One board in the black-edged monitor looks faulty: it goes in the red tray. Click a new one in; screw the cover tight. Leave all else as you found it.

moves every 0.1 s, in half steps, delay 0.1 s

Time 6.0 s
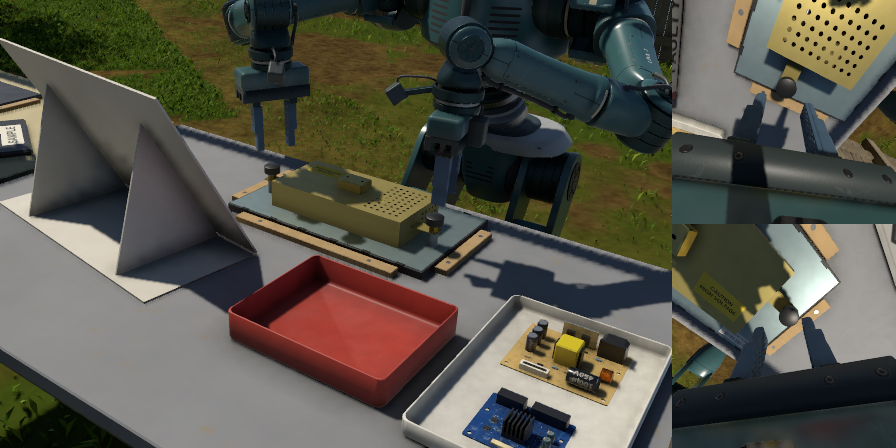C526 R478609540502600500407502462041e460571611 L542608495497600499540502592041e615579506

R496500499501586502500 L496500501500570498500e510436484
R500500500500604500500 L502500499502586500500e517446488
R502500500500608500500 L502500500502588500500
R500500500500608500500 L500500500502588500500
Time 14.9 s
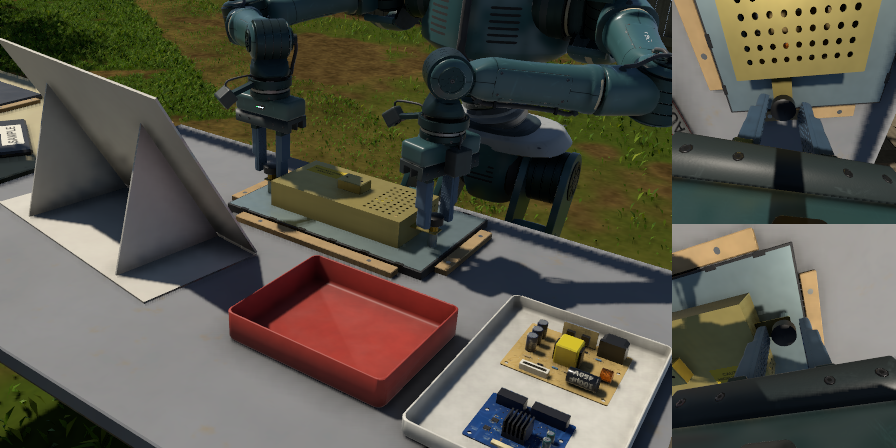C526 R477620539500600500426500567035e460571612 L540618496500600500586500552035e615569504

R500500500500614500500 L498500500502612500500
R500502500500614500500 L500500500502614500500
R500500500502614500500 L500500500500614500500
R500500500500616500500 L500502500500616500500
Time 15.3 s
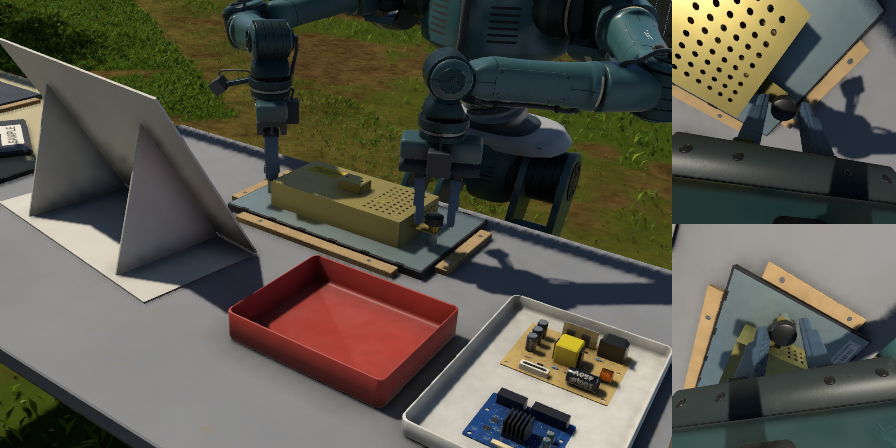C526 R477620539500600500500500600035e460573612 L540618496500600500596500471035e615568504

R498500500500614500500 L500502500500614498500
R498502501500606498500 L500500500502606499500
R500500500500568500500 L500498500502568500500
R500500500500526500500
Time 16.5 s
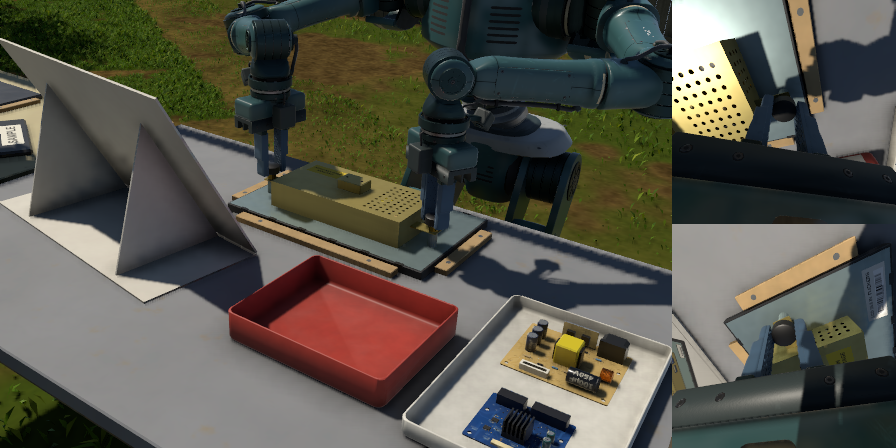C526 R477620539500600500573500568025e461576612 L540618496500600500544500410025e615566503

R498500500500412502500 L500500498498410500500
R498500500500390502500 L500500498498390500500
R500500500500386502500 L500500498498386500500
R500500500498386501500 L500500498498386500500
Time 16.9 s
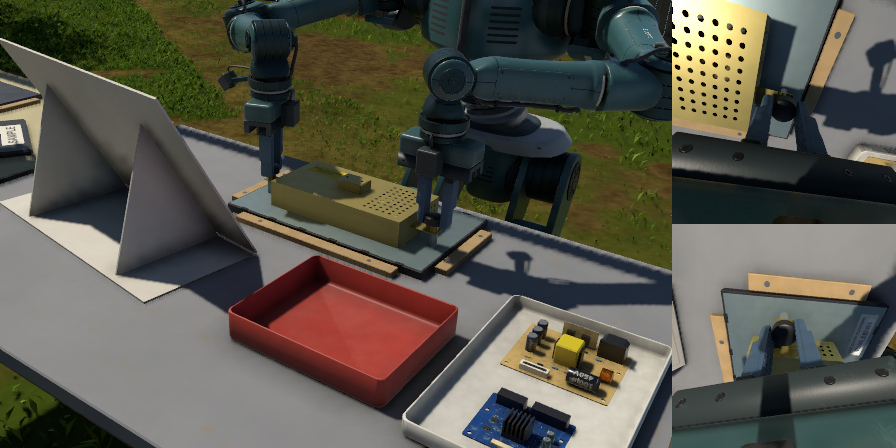C526 R477620539500600500519500598025e461574612 L540618496500600501589501454025e615567503

R500498500498386501500 L500500498498384500500
R500498500498384500500 L500498498498384500500
R500498500498386500500 L500498498497386497500
R500498500498384500500 L502498499497384497500
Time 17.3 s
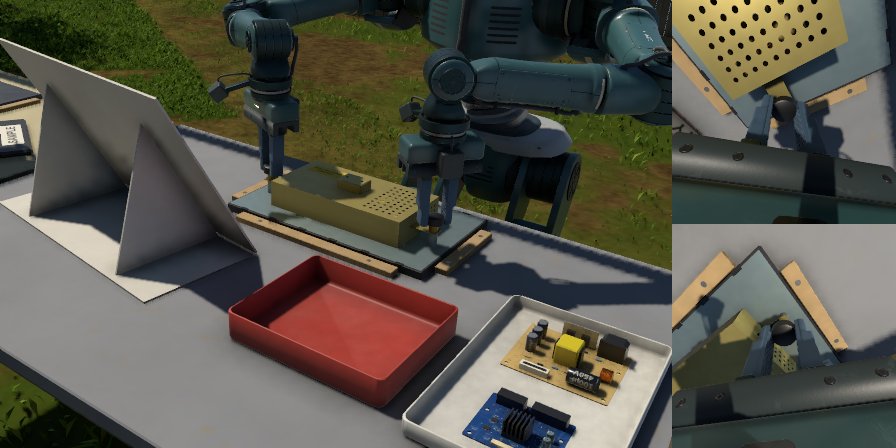C526 R477620539500600501439499579025e460572612 L540618496499600501593500536025e615569504

R500498500498386500500 L502498499498386500500
R500498500498386500500 L502498499498386500500
R500498500498386500500 L502498499498388500500
R500498500498386500500 L502498499498386500500
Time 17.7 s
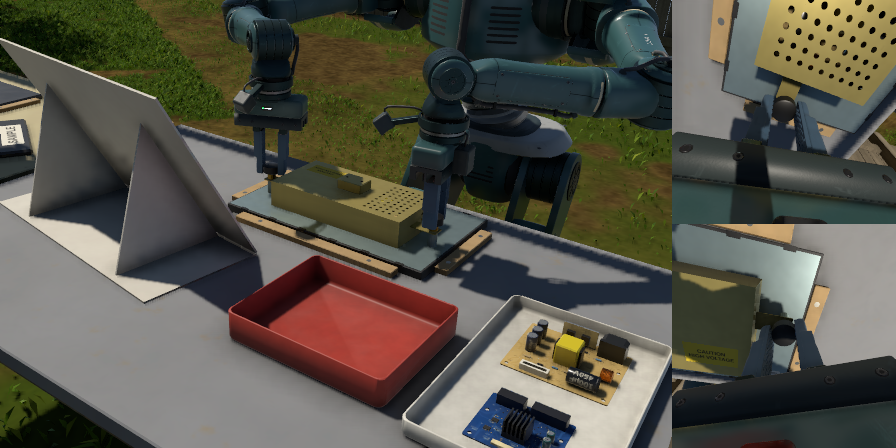C526 R477620539499600501400499508025e460570612 L540618496499600501536500593025e615570504

R500498500499386498500 L502498499499386498500
R500498500499386498500 L502496499499384498500
R498496500499388498500 L502496499499386498500
R498496500498386500500 L502496500499388498500
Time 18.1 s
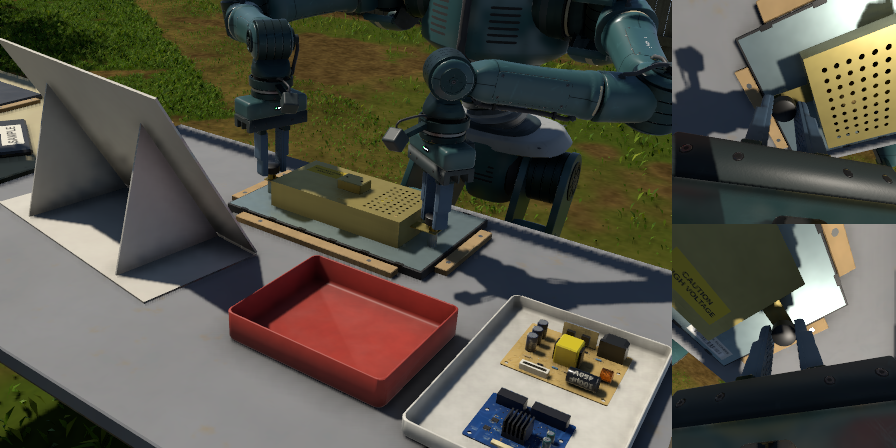C526 R477620539500600500427500432025e459568612 L540618496499600501455499589025e615572504

R498496500498384500500 L502496500497386497500
R498496500500386500500 L502496500497386497500
R498496500498386500500 L502496500499386498500
R498496500498384500500 L502496500499384498500
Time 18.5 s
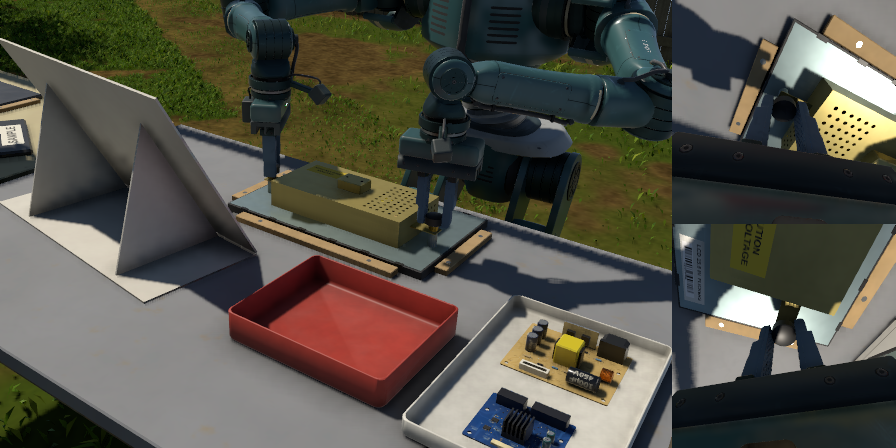C526 R477620539500600500502500400025e459567612 L540618496499600501404499527025e615574505

R498496500498386500500 L502496500499384498500
R498496500498388500500 L500494500499386498500
R498496500498386500500 L500494500499386498500
R498494500498384500500 L500494500499386498500
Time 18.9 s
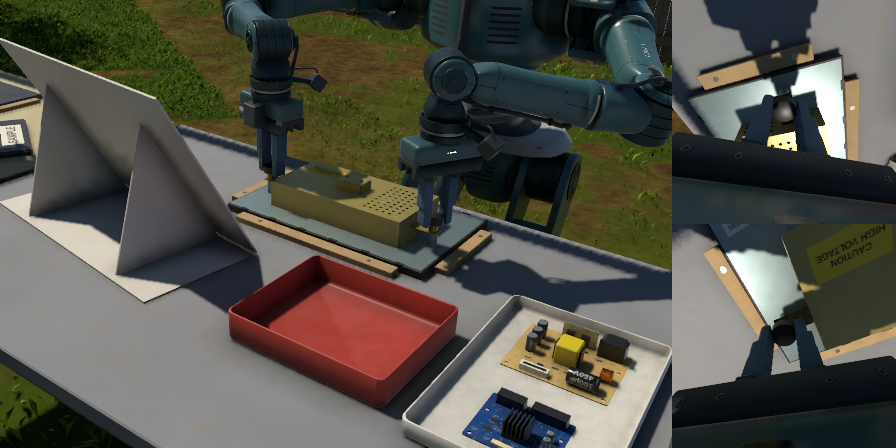C526 R477620539500600501576501435025e459566612 L540618495499600500416499446025e614577506

R500494500498394500500 L500494500499394498500
R500494500498434500500 L500494500499432498500
R500494500499474498500
L501494502500496500500
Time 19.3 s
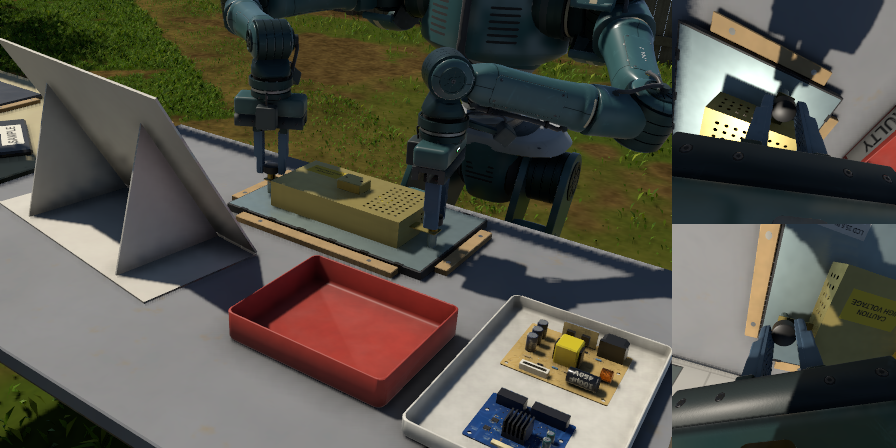C526 R477620539499600501599501490025e459565612 L540618495500600500462500407025e613579506

hold
hold
R500494500498500500510 L500494500500500500510
hold
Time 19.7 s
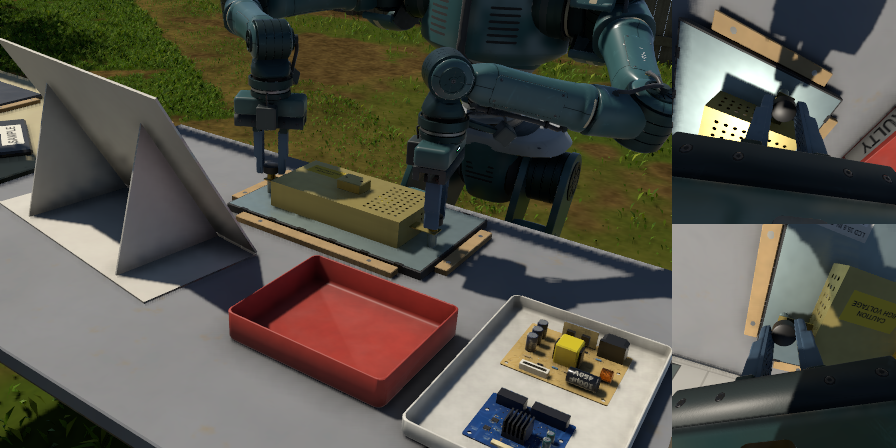C526 R477620539499600501600501491025e459565612 L540618495500600500463500407025e613579506

hold
hold
R500504500500508498500 L500504500500508498500
R502502500500548498500 L501502502500548498500
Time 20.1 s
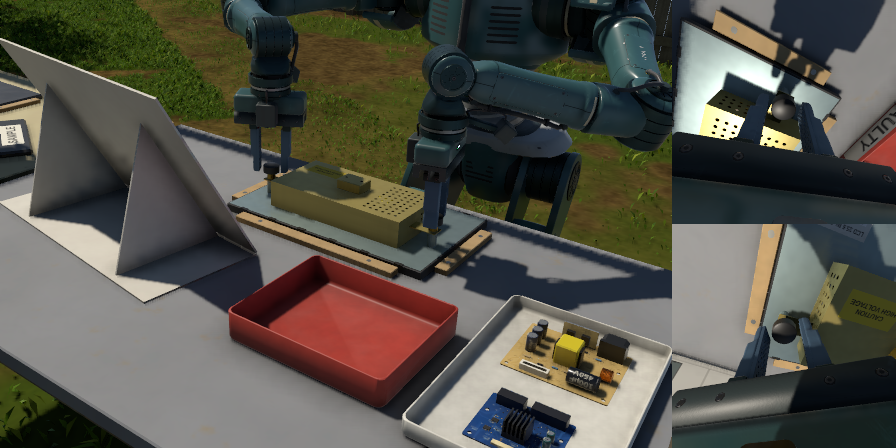C526 R477619539500600500600500490035e459565612 L540617495500600500462500407035e613578506

R500502500500588500500 L500500502500588500500
R500502500502608500500 L500500500500608500500
R502500500502614499500 L500502498502614500500
R502500500500614498500 L500502500502614499500
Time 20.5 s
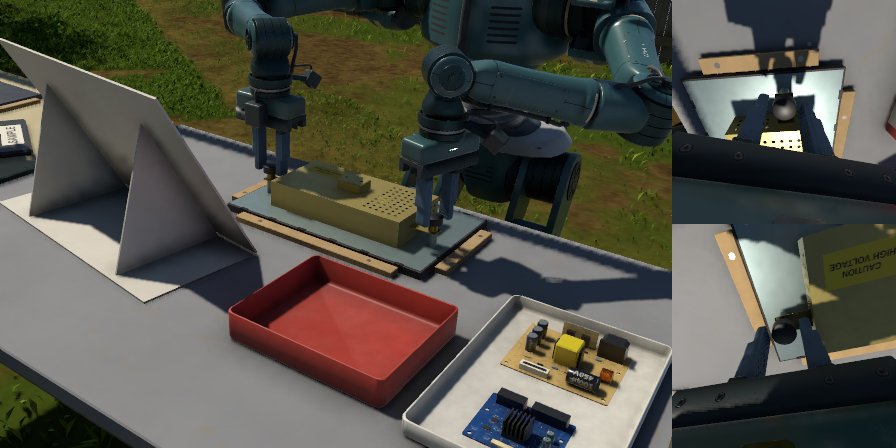C526 R477619539500600500575500433035e459566612 L540617496500600500415500448035e614577506

R500500500500616500500e500500500 L500500500500616500500
R500502500500614500500 L500500502500614500500
R500500500500614500500 L500500500502614500500
R500500500500616500500 L500500498502616499500
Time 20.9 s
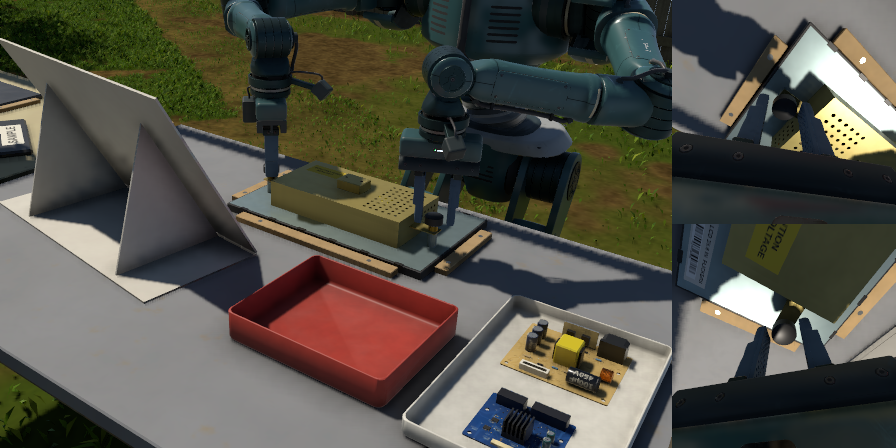C526 R477619539500600500500500400035e459566612 L540618496500600500404500529035e614574505

R498500500502614500500 L500500498500614498500
R500500500500614500500 L500500500500614500500
R500500500500614500500 L500500500502612500500
R500500500500614500500 L500500500502612500500
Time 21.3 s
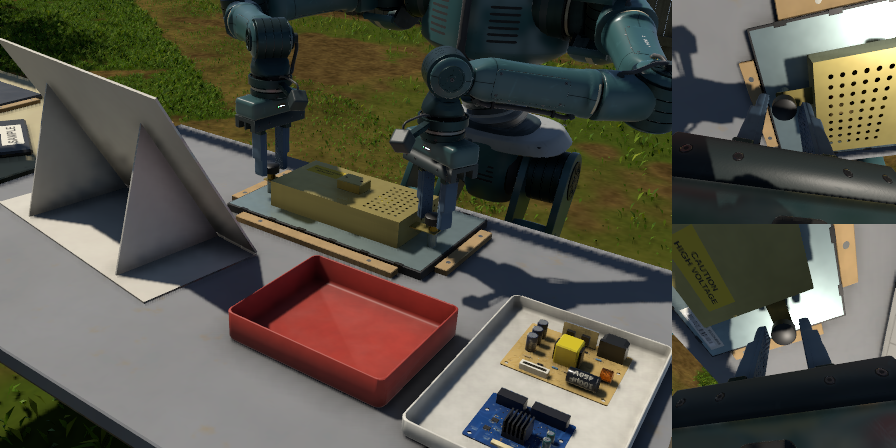C526 R477619539500600500426500433035e459568612 L540618496500600500457500590035e614572504

R500502500500614498500 L500500500502614500500
R502500500500614500500 L500500500500616500500
R500500500502614500500 L500500500500616500500
R500500498502614500500 L500500500500616498500
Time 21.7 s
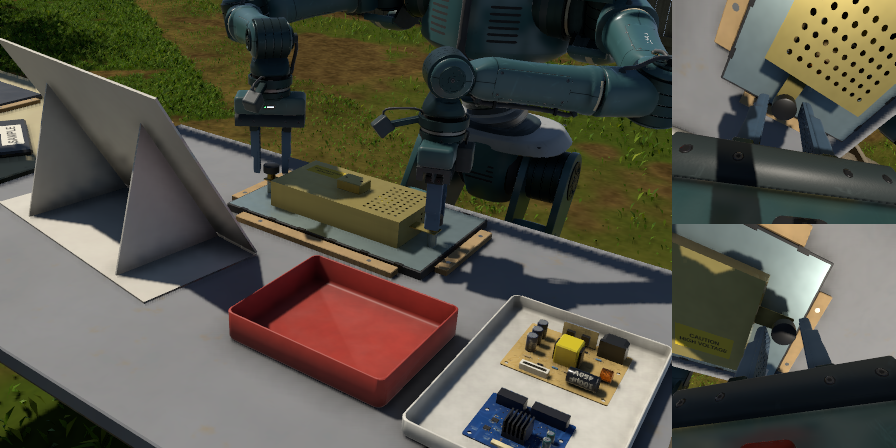C526 R477619539500600500401500511035e459569612 L540618496500600500539500592035e615570504

R500500500500614500500 L500502500502612499500
R500500500500614500500 L500500502502614500500
R500500500500614500500 L500500500502614500500
R500500500500614500500 L500500500500614500500
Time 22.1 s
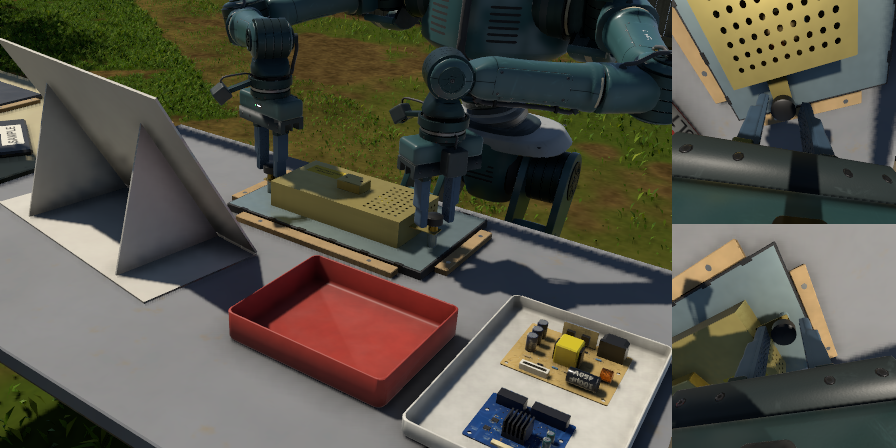C526 R477619539500600500441500581035e460571612 L540618496500600500594500533035e615568504

R500502500500614500500 L500500500500614498500
R500502500500616498500 L500500500500616498500
R500500500500614498500 L500500500502614499500
R500500500502614500500e502506499 L500500500502614500500
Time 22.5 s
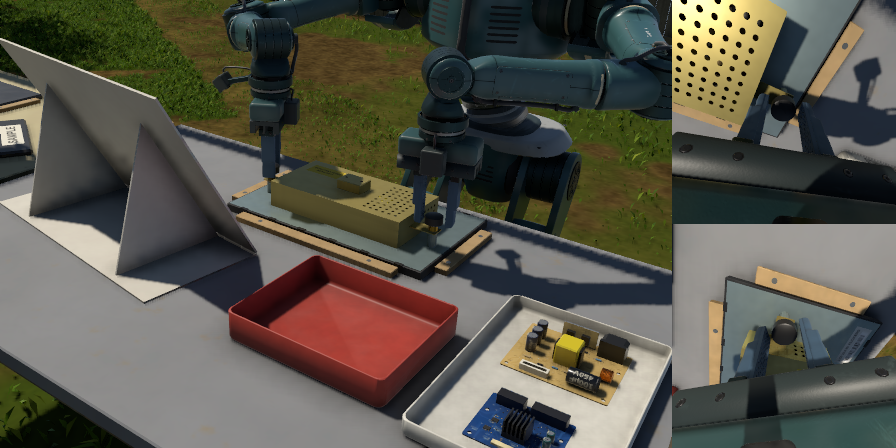C526 R477620539500600500521500598035e461574612 L540618496500600500588500452035e615567503

R500500500502606500500 L500500500502606500500
R500500500500568500500 L500500500500568500500
hold
R500500500500504500500 L500500500500504500500
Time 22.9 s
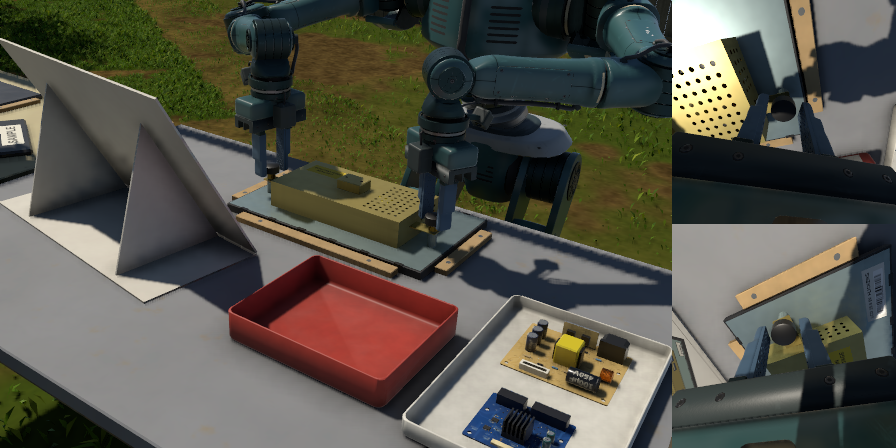C526 R477620539500600500573500568035e461575612 L540618496500600500544500410035e615566503

L500502500
hold
hold
hold
R500500500500500500465 L500500500500500500465
